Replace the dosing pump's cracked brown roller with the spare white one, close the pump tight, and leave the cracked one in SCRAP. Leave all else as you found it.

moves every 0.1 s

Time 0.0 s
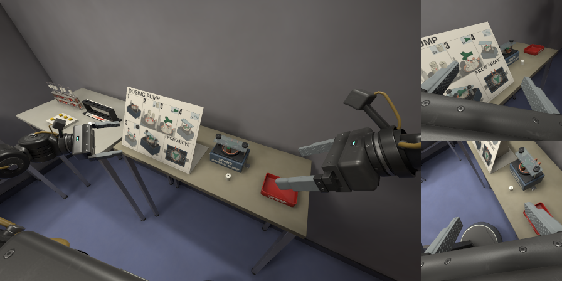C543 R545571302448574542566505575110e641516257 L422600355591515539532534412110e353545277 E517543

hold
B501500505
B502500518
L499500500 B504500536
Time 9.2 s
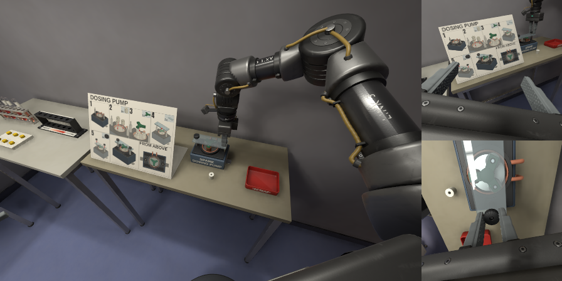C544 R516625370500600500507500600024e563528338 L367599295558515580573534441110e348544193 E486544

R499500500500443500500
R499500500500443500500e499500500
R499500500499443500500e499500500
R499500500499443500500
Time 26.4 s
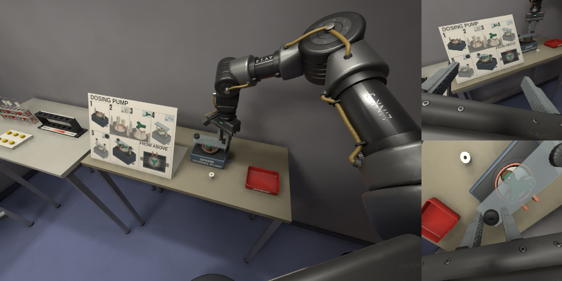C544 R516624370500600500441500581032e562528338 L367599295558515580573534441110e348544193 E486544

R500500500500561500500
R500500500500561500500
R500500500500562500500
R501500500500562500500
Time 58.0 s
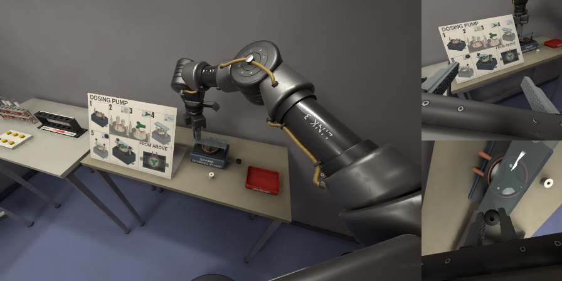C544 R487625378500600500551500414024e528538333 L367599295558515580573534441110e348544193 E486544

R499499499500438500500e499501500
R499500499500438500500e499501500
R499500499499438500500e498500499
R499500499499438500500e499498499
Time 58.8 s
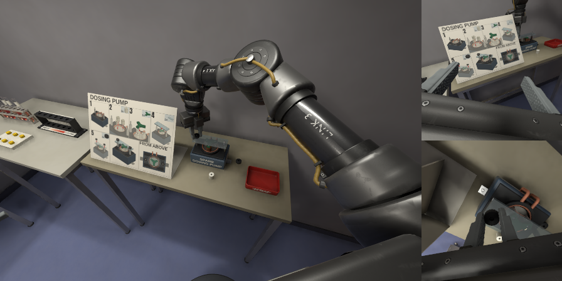C544 R486625378500600500587500549024e528538333 L367599295558515580573534441110e348544193 E486544

R500500499500437500500e498501500
R500499499500441500500e498502500
R500500499500460499500
hold
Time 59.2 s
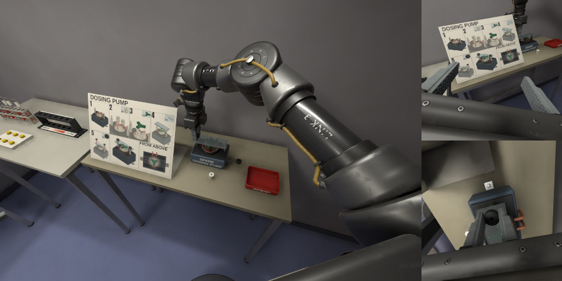C544 R486625378500600500529500596024e528538333 L367599295558515580573534441110e348544193 E486544

hold
R500500499500500500500
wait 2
R500500499500500500510
R500500499500500500508
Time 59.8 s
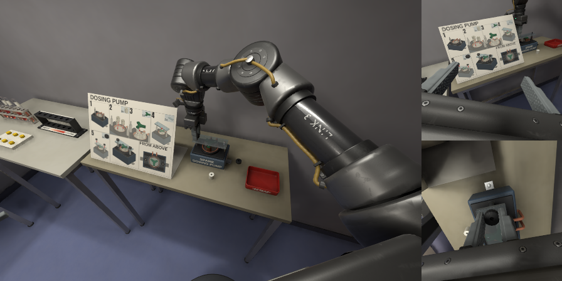C544 R486625378500600500528500596024e528538333 L367599295558515580573534441110e348544193 E486544

hold
hold
R501499501500513500500
R501499501500535500500
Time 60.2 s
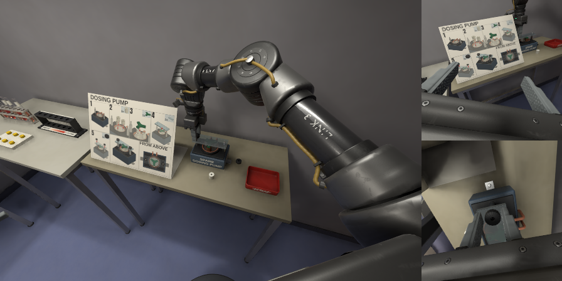C544 R486625378500600500532500595032e528539333 L367599295558515580573534441110e348544193 E486544

R500500500500553500500
R500501499500561500500
R501501499500562500500e500506501
R501500500500562500500e499502500
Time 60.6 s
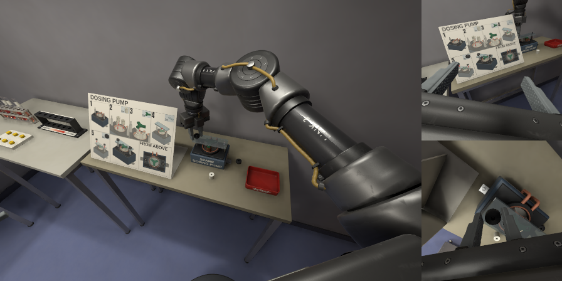C544 R486625378500600500588500547032e528543334 L367599295558515580573534441110e348544193 E486544

R501499500500562500500e498499499
R500499500500563500500e497502499
R500500500500563500500e498500499
R500500500500562500500e500500500
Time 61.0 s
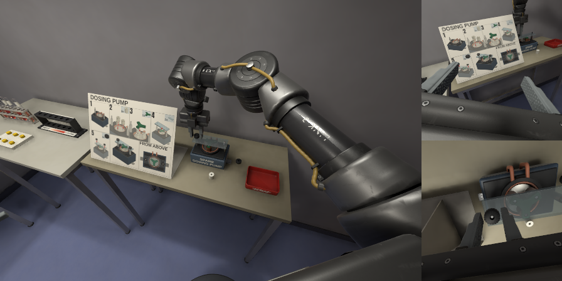C544 R486625378500600500594500466032e528543334 L367599295558515580573534441110e348544193 E486544

R500500500500562500500e501498500
R500500500500562500500e500500500
R501500500500562500500e500500500
R500500499500563500500e500500500
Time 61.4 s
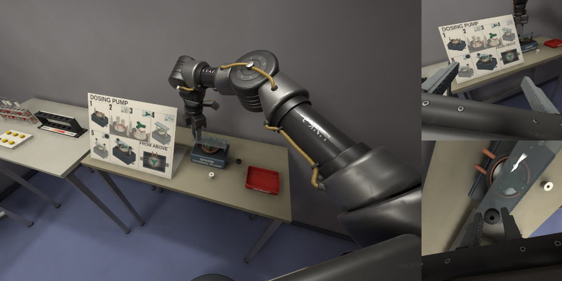C544 R486625378500600500539500408032e528543334 L367599295558515580573534441110e348544193 E486544

R500500499500563500500e500500500
R500500500500562500500e500500500
R501500500500563500500e500500500
R501500500500562500500e500500500
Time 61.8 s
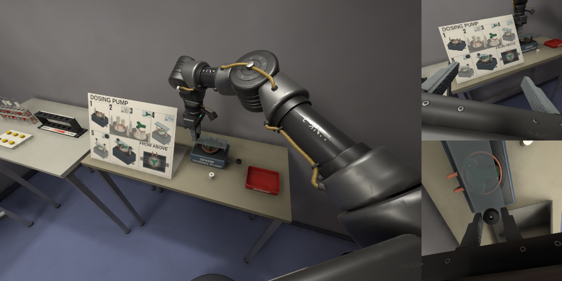C544 R486625378500600500458500409032e528542334 L367599295558515580573534441110e348544193 E486544

R500500500500563500500e500500500
R500500500500562500500
R500500500500562500500e500505501
R500500500500563500500e501503501
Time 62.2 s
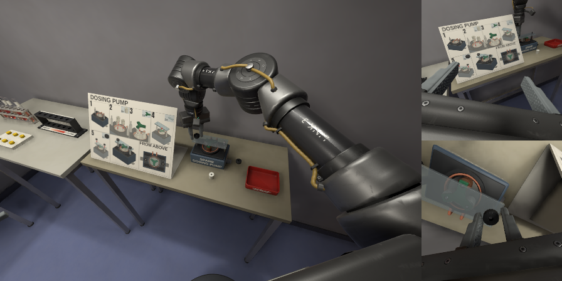C544 R486625378500600500408500460032e527544334 L367599295558515580573534441110e348544193 E486544

R501499500500550500500
R501500500500528500500
hold
R500500500
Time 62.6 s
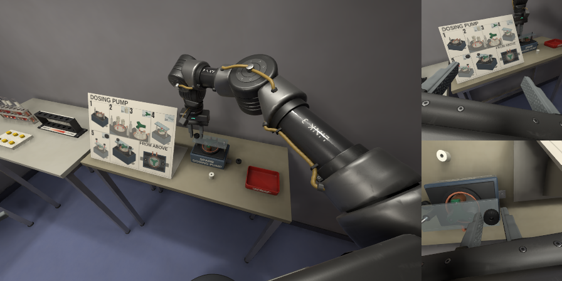C544 R487625378500600500401500515032e527544334 L367599295558515580573534441110e348544193 E486544

R500500500500499500481
hold
R500500500500500500500
hold
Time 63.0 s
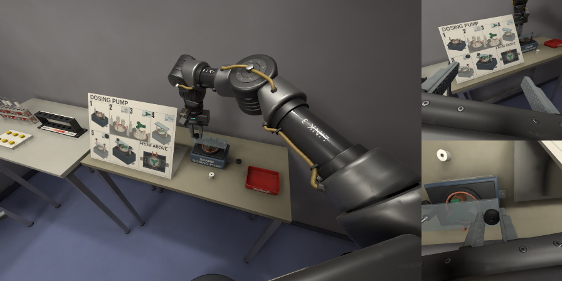C544 R487625378500600500401500515025e527544334 L367599295558515580573534441110e348544193 E486544

hold
hold
R499500500500487500500
R499500500500465500500
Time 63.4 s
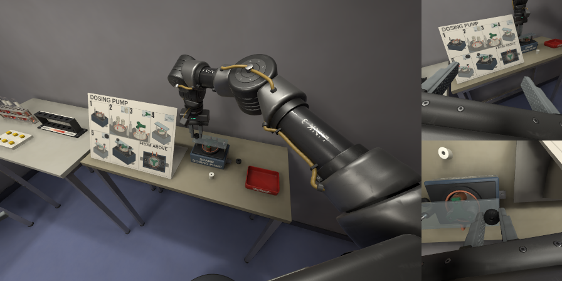C544 R486625378500600500400500505024e527544334 L367599295558515580573534441110e348544193 E486544

R499500500500447500500
R499500500500439500500
R499500500500437500500
R499500500500437500500
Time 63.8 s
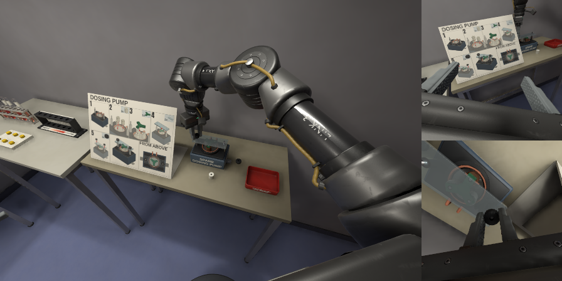C544 R486625379500600500427500432024e528540333 L367599295558515580573534441110e348544193 E486544

R499500500499438500500
R499500500499438500500e500496499
R499500500500437500500e500499500
R499500499500437500500e501502501
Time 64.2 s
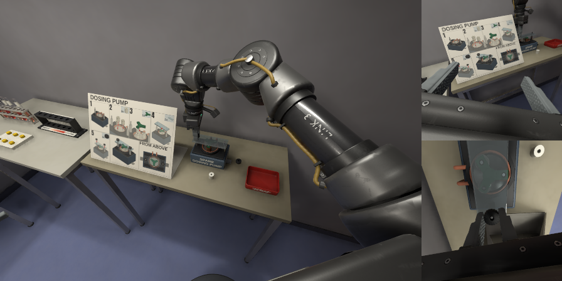C544 R487625378500600500490500400024e528538333 L367599295558515580573534441110e348544193 E486544

R499500499500437500500e499501500
R499500499499437500500e500502500
R499500499499438500500e500501500
R499500499499437500500e500501500
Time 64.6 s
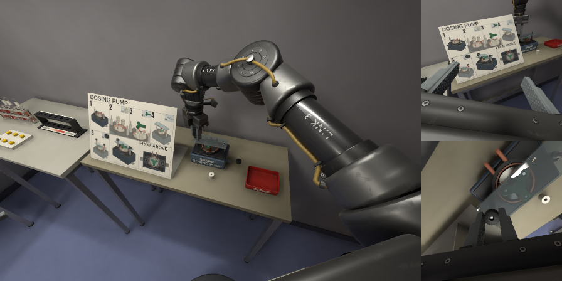C544 R487625378500600500575500433024e528538333 L367599295558515580573534441110e348544193 E486544

R499500499499437500500e499498499
R499500499499437500500e498500499
R499500499500438500500e499501500
R499500499500438500500e499501500
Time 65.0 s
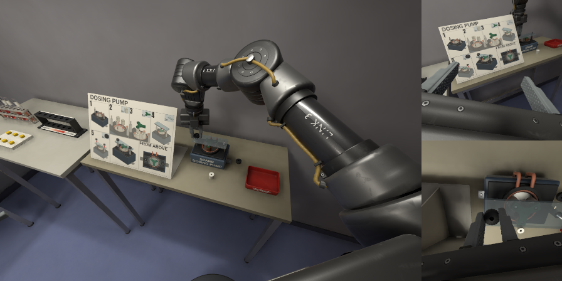C544 R486625378500600500599500511024e528538333 L367599295558515580573534441110e348544193 E486544

R499500499500438500500e499501500
R500500499500438500500e499501500
R500500499500438500500e499501500
R500500499500438500500e498498499
